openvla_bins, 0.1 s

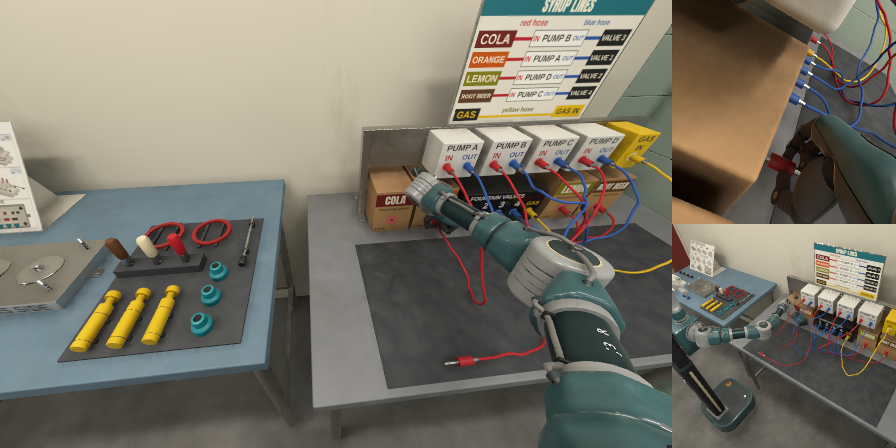R 324 14 793, -1 60 80, 100 -5 5, 3, tips 17 34 105, 18 59 108, 6 46 63, -10 43 56, -22 41 51. Base. Head -6 41. Camera 566, 0 -75 -66

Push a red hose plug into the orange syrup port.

127 124 131 128 128 128 0 128 128 128 128 128 128 128 128 128 128 128 128 128 128 128 128 128 128 128 128
